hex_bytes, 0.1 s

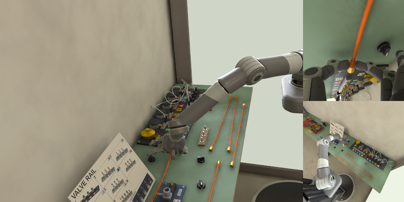R -17 980 1292, -18 87 47, -97 -24 9, 12, tips 0 -21 158, 30 111 167, 0 14 160, -30 110 168. Base. Camera 1019, -6 46 89, 99 12 0

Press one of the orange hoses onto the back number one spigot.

7837D883B7FC730806FFF8008008008007F080C8008008008007F380D800800800
